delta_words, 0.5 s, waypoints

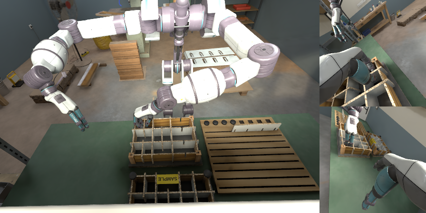R -456 585 512, 0 100 0, 75 0 -66, 119, tips 21 -14 152, 30 130 154, 6 130 155. L -127 689 548, -7 100 -1, 100 7 -3, 1, tips 22 -48 153, 29 -69 154, 6 -69 155. Base. Camera 772, -4 71 70, 100 6 0

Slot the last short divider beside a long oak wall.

R right 0t500500500i500500500m500500500 L down 1 open 5t500504500i500496500m500497500 B500500500
